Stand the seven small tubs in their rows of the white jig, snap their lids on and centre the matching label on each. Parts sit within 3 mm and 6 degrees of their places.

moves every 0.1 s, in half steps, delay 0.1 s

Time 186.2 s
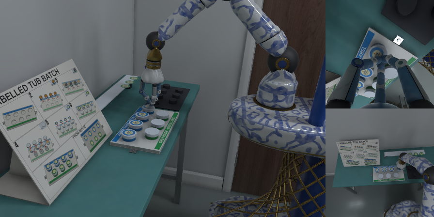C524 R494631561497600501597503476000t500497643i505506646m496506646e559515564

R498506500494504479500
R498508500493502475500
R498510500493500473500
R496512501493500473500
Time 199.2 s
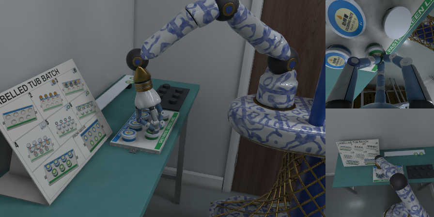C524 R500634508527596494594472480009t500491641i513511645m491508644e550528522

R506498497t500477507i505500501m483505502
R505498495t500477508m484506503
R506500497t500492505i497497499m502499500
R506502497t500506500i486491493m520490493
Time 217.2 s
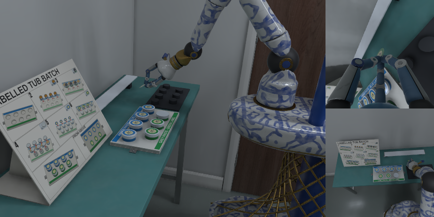C524 R490621587428567517565574484000t500496644i505506646m495506647e565508554

R525504397498500488500e520488415
R525504396496500489500e525490418
R527506397496500489500e530494421
R530510401498500488500e533496425
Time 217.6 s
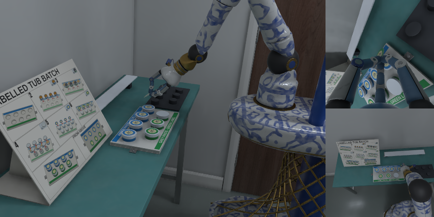C524 R496622564434573516571568482000t500496644i505506646m495506647e570505536

R537516418498500488500e527500440
R545524438498500490500e520502455
R544526463499500492500
R534522483498500490500
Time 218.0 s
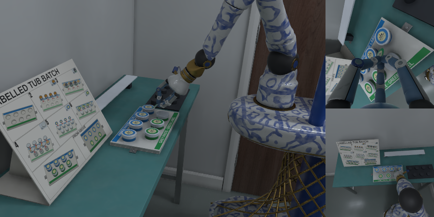C524 R505626548439578515576563482000t500496644i505506646m495506647e576505522

R517514495494500481500
R506506499493500473500
R498502502492500467500
R496500503491498465500
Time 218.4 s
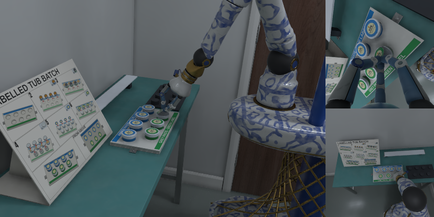C524 R509630546453587512585549479000t500496644i505506646m495506647e576503526

R495498505493498465500
R496498503493500465500
R496502501492500467500
R496504501490500469500
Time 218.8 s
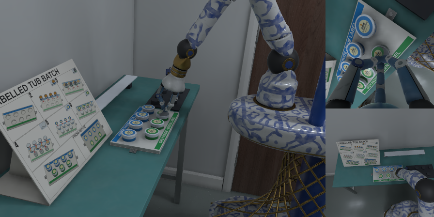C524 R509630547477597507594524477000t500497644i505506646m495506647e572503543

R498502500491500473500
R498502500492500477500
R498502500495500487500
hold
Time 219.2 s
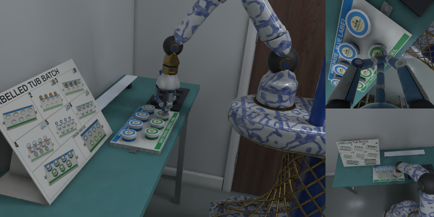C524 R509631547496600501597504476000t500497644i505506646m495506647e566507550

hold
R500504498498498488500
R500506498496498476500
R496508499493500473500
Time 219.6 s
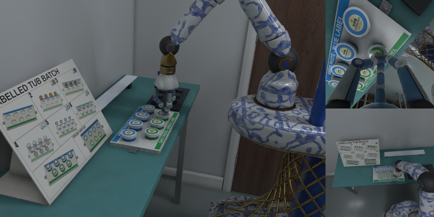C524 R509632546503600500597497477000t500497644i505506646m495506647e564508551

R496508499493500475500e462536525
R496510501493500475500e461540530
R496510503493500475500e464540523
R496508503497500484500
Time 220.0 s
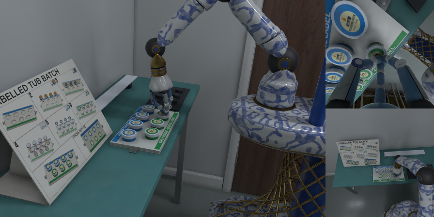C524 R509633546522597494595477478000t500497643i505506646m495506647e556516556

hold
R502506500500500500500
hold
Rt500523483i467478466m534477465
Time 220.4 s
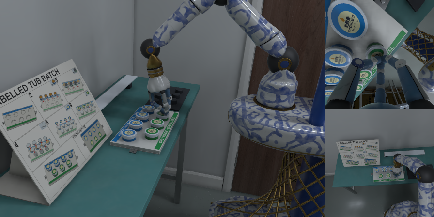C524 R509634546527596493594472478000t500497644i505506646m495506647e553519557

Rt500514489i476483477m525482476
R500508500t500496499i496495493m504495493
R502508500t500483503i512504500m488504500
R502508500t500482504i514506501m486505501
R504506501t500480505i514506502
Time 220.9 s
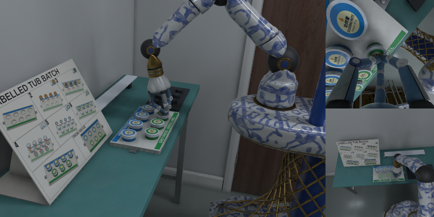C524 R509634546527596493594472478000t500493642i506506644m493506644e553519557

R504504501t500479507i514505503m490504502
R506504501t500478508i514505503m492503502
R506504501t500477509i514505503m497501501
R506504501t500476509i514506503m501500500
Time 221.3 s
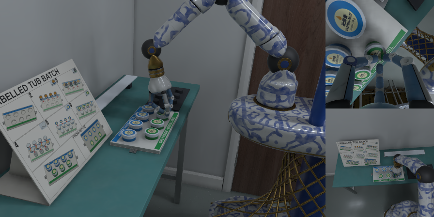C524 R510634546527596493594473478018t500487641i513508645m480511647e554519557

R504506501t500475509i506503502
R504508501t500476508i497499500
R504508501t500475508i494498499
R506506501t500475507
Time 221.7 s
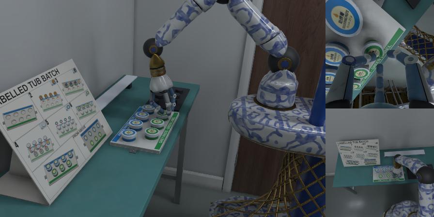C524 R511633545526596493594473478029t500482644i524513648m481511647e555518557

R506506501
R506504501
R506500501
R504492501t500482504
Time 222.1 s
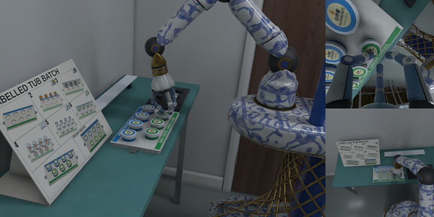C524 R512632545526596494594473478030t500475647i519511647m481511647e556516557

R504480501t500483503i503502500m497502500
R506458509t500487500i505503500m495503500
R509440525t500504498
R516448552503506504500t500514497
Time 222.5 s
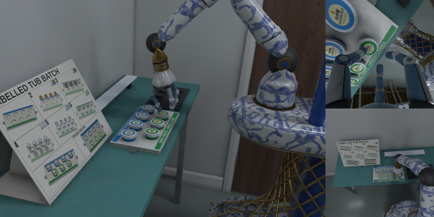C524 R513626546526596493594473478046t500456650i522512647m479512647e560513557

R523464579506514509500t500515497
R526476593507520513500
R528484594507524517500
R528488594510528519500
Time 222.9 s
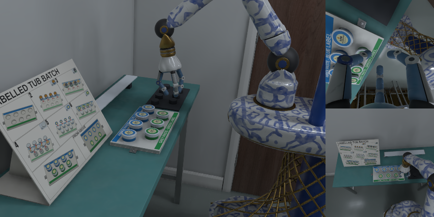C524 R518617561519598494593480468041t500471647i524514647m476514647e570506561

R527490589510528520500
R520492572508524519500
R516494550507520515500
R509496527505512507500
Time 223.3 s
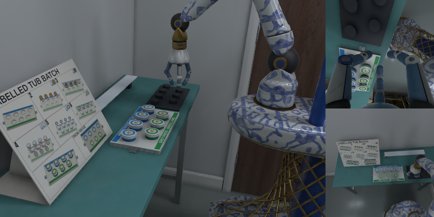C524 R523615580504600498586496449040t500472647i524514647m476514647e581500563

hold
hold
hold
R491504475500496502500t500498500i502501500m497501500
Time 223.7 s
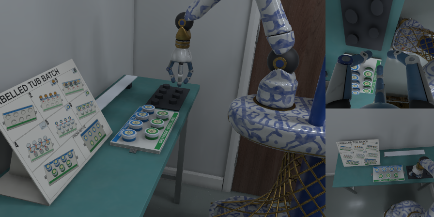C524 R524614584500600500583500445040t500472647i524514647m476514647e583499563

R480508449500494502500t500492500i507504500m492504500
R474510426500492500500t500488500i511506500m489506500
R471512412500490500500
R468512406500488500500
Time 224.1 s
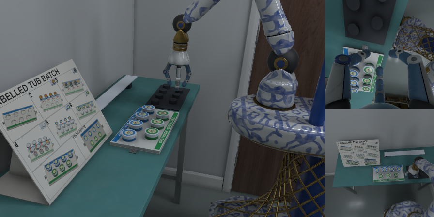C524 R520616574500600500586500448054t500464647i530517647m470517647e581500561

R466512405500488500500
R466514405498486500500e467512467
R468514404498486500500
R468512404500486500500
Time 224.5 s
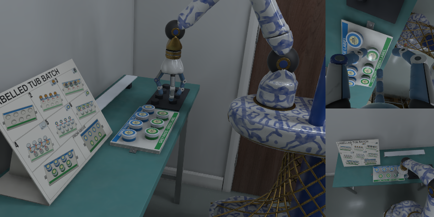C524 R513619553500600500590500457065t500459647i535520647m465520647e574502554

R468512404500486500500
R468514404498488500500
R468514406498488502500
R468512406498488502500
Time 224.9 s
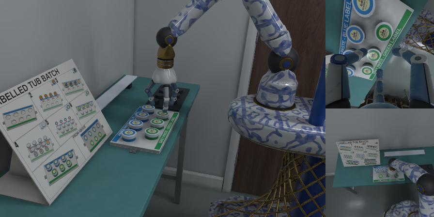C524 R505622531501600501594499466065t500459647i536520647m465520647e566507547

R469512410498490502500
R474510428498490500500
R482506450500492500500
R491502473
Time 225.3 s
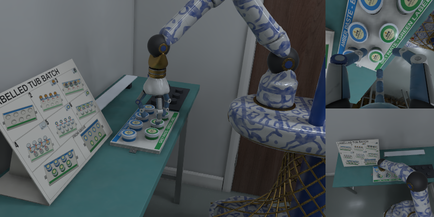C524 R499625512501600500597499474065t500459647i536520647m465520647e559513539

R499500492498498502500
hold
hold
R498518500
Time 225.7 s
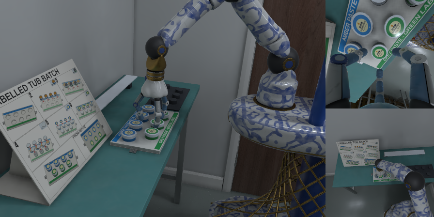C524 R498625509500600500597500477065t500459647i536520647m465520647e558514538

R496536501
R496540501
R500534500
R500526500
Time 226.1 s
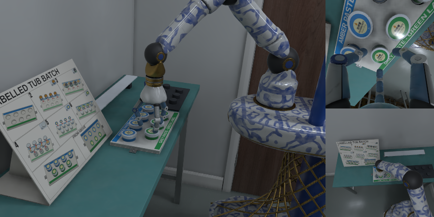C524 R497631509500600500597500476065t500459647i536520647m465520647e555517537

R500518500t500503500i497499500m503499500
R500510500t500505500i495498500m505497500
Rt500505500
Rt500505500i495497500m505497500
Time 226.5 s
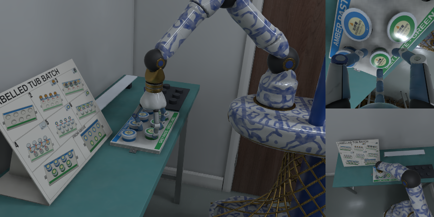C524 R497636509500600500597500477061t500462647i533520647m467519647e553519537

Rt500504499i495497499m505497499
Rt500512497i486491495m514492495
Rt500517494i479487491m522487491
Rt500499501i500500501m500501501
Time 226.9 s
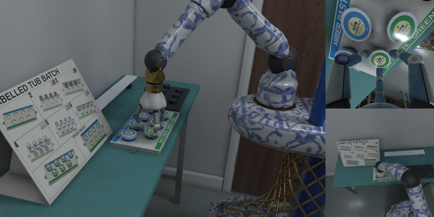C524 R497636509500600500597500477049t500468646i528516646m472516646e553519537

Rt500495501i504503501m496503501
Rt500489501i509506501m491506501
Rt500490500i510506500m491506500
Rt500495500i505503500m495503500
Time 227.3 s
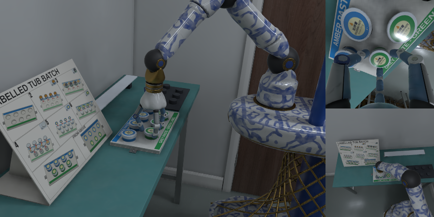C524 R497636509500600500597500476057t500463647i531518647m469518647e553519537

Ri501500500
Rt500501500m501499500
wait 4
R500496500
R501474504
R506448509e527472503
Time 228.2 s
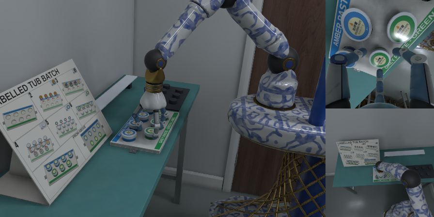C524 R497636509500600500597500476067t500458647i536521647m464521647e553519537

R518436531
R533436557
R543448575
R549462584
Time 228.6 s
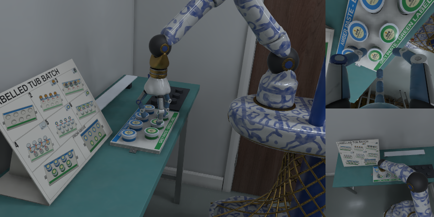C524 R501623516499600500597501476067t500458647i536521647m464521647e562510541

R549468586502500498500
R547470585
R539478568
R528484550
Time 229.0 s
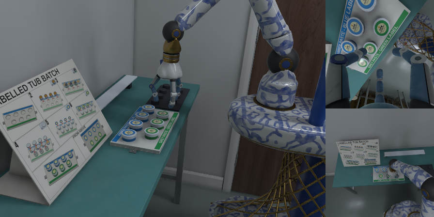C524 R512615534499600500597501476067t500458647i536521647m464521647e575501549

R513492526
hold
hold
hold
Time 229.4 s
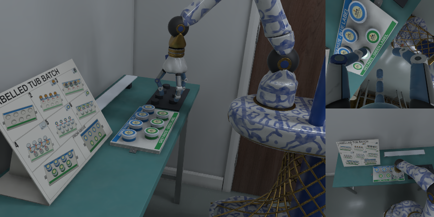C524 R515613541500600500597500476067t500458647i536521647m464521647e579499551

hold
hold
hold
hold
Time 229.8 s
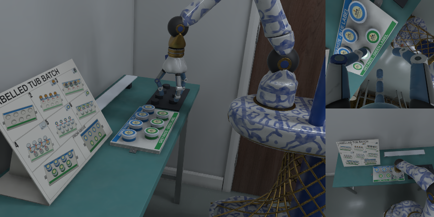C524 R515613541500600500597500476067t500458647i536521647m464521647e579499551

hold
hold
hold
hold
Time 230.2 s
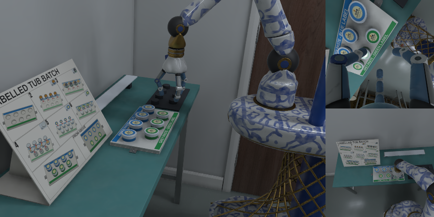C524 R515613541500600500597500476067t500458647i536521647m464521647e579499551

done
